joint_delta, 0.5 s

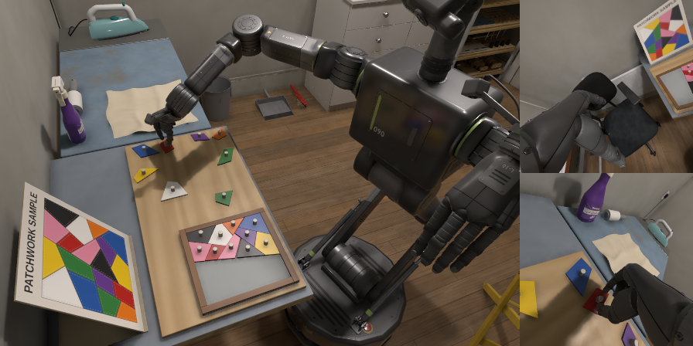R joints 103 68 -117 88 57 -81 108, 476 -547 47, 0 0 -100, 17 -99 0, 11, tips 15 28 125, 15 65 126, 7 43 74, -10 40 66, -21 39 59. L joints 121 62 -68 113 92 -105 50, 389 280 397, 0 0 -100, -100 0 0, 96, tips 15 12 123, 21 -106 124, 4 -106 125, -13 -107 122, -28 -104 102. Torso joints 281. Camera 810 354 819, -45 -55 -71, -80 60 5

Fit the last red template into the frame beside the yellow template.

R482495499494495514511489t500508500i501489500m500500500r500500500l500499499
